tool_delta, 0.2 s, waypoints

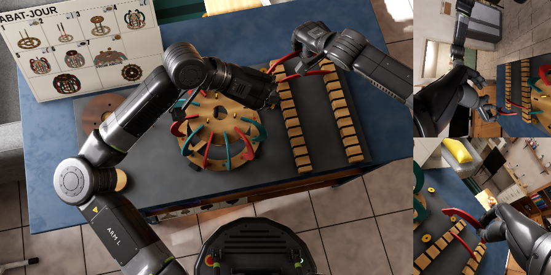R 247 969 509, 3 100 6, -48 -4 88, 0, tips 15 40 124, 23 54 126, 7 55 125, -10 42 56, -22 42 51. L 116 812 330, 44 79 43, -79 11 60, 20, tips 15 -29 125, 24 -64 126, 6 -64 126, -10 -41 66, -21 -39 60. Base. Camera 1165, -1 96 27, 100 1 0

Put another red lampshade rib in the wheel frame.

R542482475503523480501t502516493i498490496m499492496r501499500l501499500 L500501500500500500501t500500500i499501500m500500500r500500499l500501499 B500500500
